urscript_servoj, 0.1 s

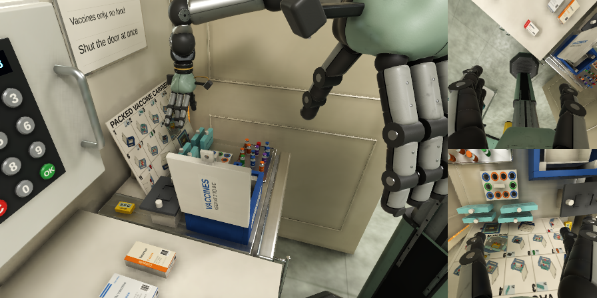R joints 99 78 -109 82 -78 6 37, 465 -583 247, 4 5 -100, 55 83 6, 126, tips 0 -76 145, 23 98 133, 0 74 147, -23 98 133. L joints 133 23 -96 115 -84 40 -88, 406 61 526, 0 0 -100, 0 -100 0, 126, tips 0 76 145, 23 -74 147, 0 -74 147, -23 -74 147. Torso joints 935. Base. Camera 595 230 665, -26 -78 -57, -95 31 1
servoj([1.7243, 1.3657, -1.8967, 1.4227, -1.3552, 0.1010, 0.6403]) # right
rq_move(0) # right
set_thumb([0.000, -0.076, 0.145]) # right
set_index([0.023, 0.098, 0.133]) # right
set_middle([0.000, 0.074, 0.147]) # right
set_ring([-0.023, 0.098, 0.133]) # right
servoj([2.3164, 0.4062, -1.6678, 1.9992, -1.4646, 0.7047, -1.5437]) # left
rq_move(0) # left
set_thumb([0.000, 0.076, 0.145]) # left
set_index([0.023, -0.074, 0.147]) # left
set_middle([0.000, -0.074, 0.147]) # left
set_ring([-0.023, -0.074, 0.147]) # left
set_torso([0.935])
set_base([0.000, 0.000, 0.0000])

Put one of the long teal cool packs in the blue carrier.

set_thumb([0.000, -0.075, 0.145]) # right
set_index([0.023, 0.103, 0.129]) # right
set_ring([-0.023, 0.103, 0.129]) # right
set_base([0.000, 0.000, 0.0001])
